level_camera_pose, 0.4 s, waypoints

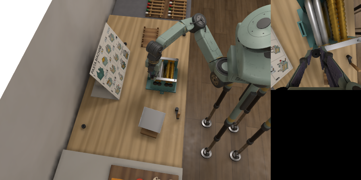R 81 1241 883, 0 100 0, 90 0 -44, 26. Base. Camera 1387, -2 85 53, 100 2 0
R520810471500600500590500456026 B500500500

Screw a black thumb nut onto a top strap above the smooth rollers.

R520810471500600500593500464038
